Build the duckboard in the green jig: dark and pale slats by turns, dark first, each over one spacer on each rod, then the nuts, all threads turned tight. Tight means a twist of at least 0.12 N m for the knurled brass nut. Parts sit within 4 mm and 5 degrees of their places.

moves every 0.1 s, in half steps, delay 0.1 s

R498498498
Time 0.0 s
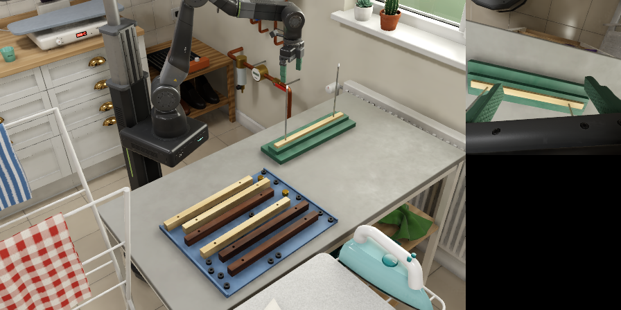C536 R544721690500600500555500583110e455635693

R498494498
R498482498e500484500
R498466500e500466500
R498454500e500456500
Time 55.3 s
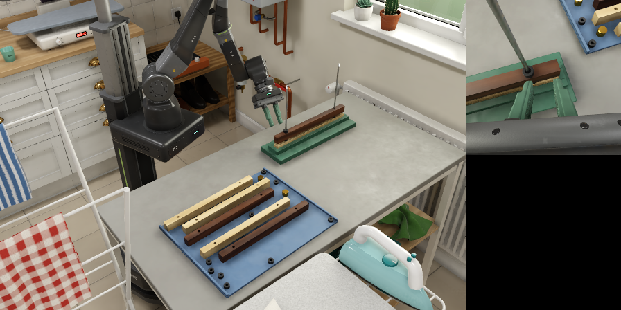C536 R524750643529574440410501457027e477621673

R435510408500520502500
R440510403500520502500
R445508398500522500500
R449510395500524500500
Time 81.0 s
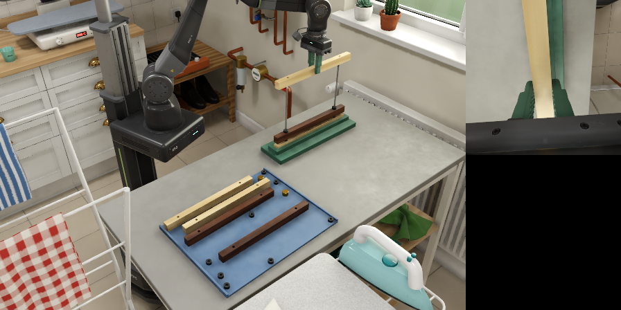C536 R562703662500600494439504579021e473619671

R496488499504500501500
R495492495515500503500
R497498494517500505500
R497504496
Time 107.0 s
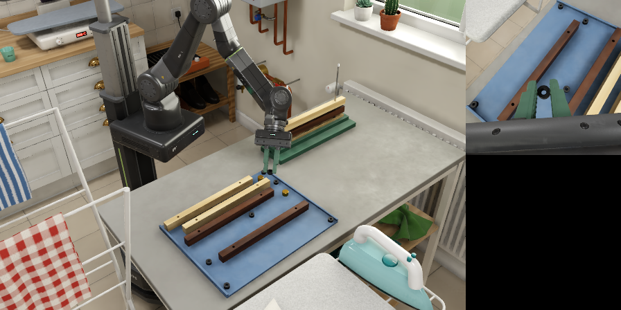C536 R520731558490574434401500515017e473623636

R552466594500478500500
R552466596500478500500
R554468596502478500500
R554468596502478500500
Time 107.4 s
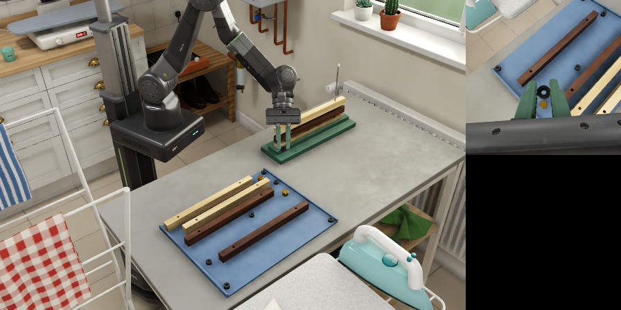C536 R531725576500574433400500500017e471619645

R553470594500478500500
R552470596500478500500
R552470596502478500500
R552470596502478500500
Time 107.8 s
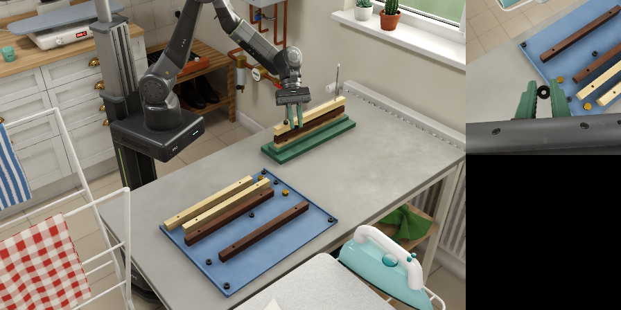C536 R544718600512574434402500482017e469616658

R552472596500478500500
R554472598500480500500
R552474598500480500500
R552474596502480498500
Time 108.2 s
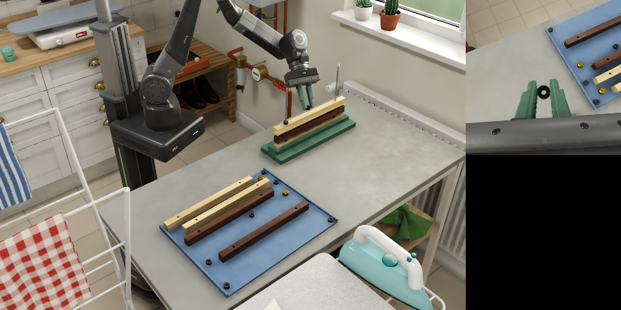C536 R555713618521574436405499469017e469616665

R552476596502480498500
R552476596500482500500
R552476598500482500500
R552476598500484500500
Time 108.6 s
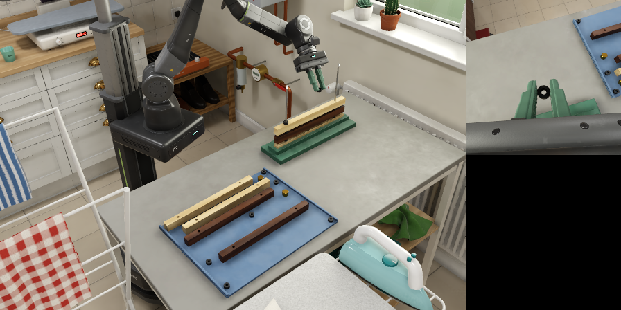C536 R567708640530574440411500455017e471618673

R550476597500484500500
R550476597502486500500
R550476595502486498500
R547478589500488500500
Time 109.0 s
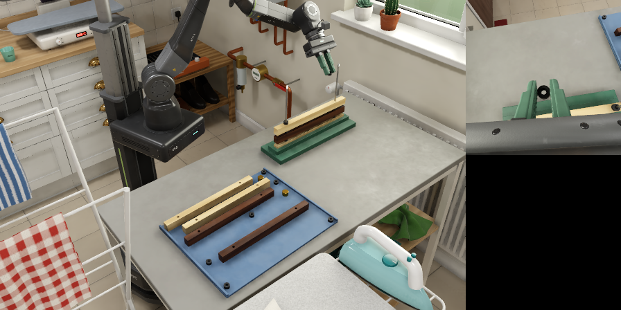C536 R578703661536574444416500445017e475621681

R540482574500490500500
R530488556
R516502534
R505510515500498498500
